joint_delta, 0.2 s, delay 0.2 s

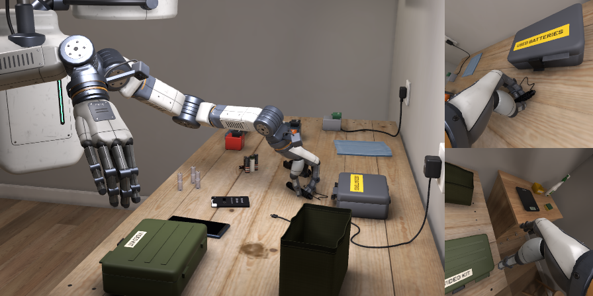R joints 96 15 -83 86 -120 86 -111, 531 13 213, 0 0 -100, 100 0 0, 96, tips 32 -3 125, 21 109 123, 4 110 125, -13 108 121, -28 104 102. L joints -22 57 31 90 25 -80 68, 294 609 15, -1 0 -100, -11 -99 0, 11, tips 15 -31 124, 23 -57 125, 6 -58 125, -10 -41 57, -21 -41 52. Torso joints 534. Camera 1313 -270 504, -82 50 -27, 52 85 0

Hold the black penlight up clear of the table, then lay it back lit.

R500499500499500500500435t528604451i506534475m501540482r495535479l488518484 L501499497498499502501489t502474490i498512495m500510495r499499499l500499499
